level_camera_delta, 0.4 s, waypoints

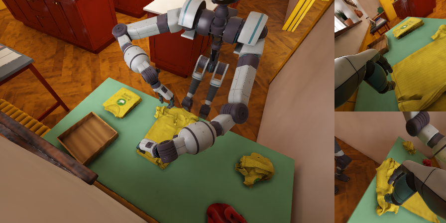R 11 886 695, -5 100 2, 86 5 -50, 36, tips 21 30 154, 30 86 155, 6 86 155. L -84 898 343, -5 100 2, 88 5 -48, 30, tips 21 -34 153, 30 -84 154, 6 -84 154. Base. Camera 974, 2 82 58, 100 -2 0

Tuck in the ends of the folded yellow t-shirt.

R464511514497498495499t500500500i500500500m500500500 L450509526497501494502t500502500i500500501m500500500 B500500500
